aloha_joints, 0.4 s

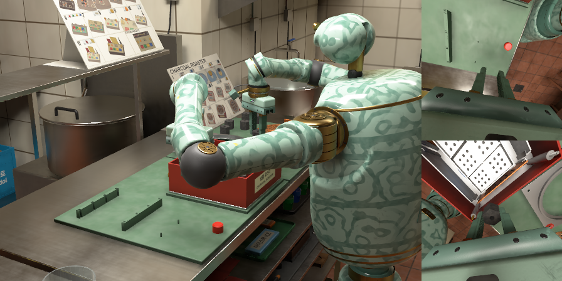R joints 102 27 -78 110 140 -127 58, 432 -80 1020, 0 -1 -100, 94 -33 0, 34. L joints 97 78 -68 128 152 -134 19, 368 343 1038, 0 0 -100, -99 -13 0, 25. Torso joints 277. Base. Camera -457 1361 1567, 57 -76 -32, -80 -60 -1
[1.697, 1.361, -1.182, 2.237, 2.644, -2.340, 0.331, 0.23, 1.774, 0.467, -1.369, 1.924, 2.450, -2.210, 1.015, 0.31, 0.277, 0.000, 0.000, 0.000]

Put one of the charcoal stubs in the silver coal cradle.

[1.700, 1.363, -1.180, 2.238, 2.650, -2.342, 0.332, 0.23, 1.822, 0.123, -1.397, 1.650, 2.415, -2.166, 1.094, 0.27, 0.276, 0.000, 0.000, 0.000]
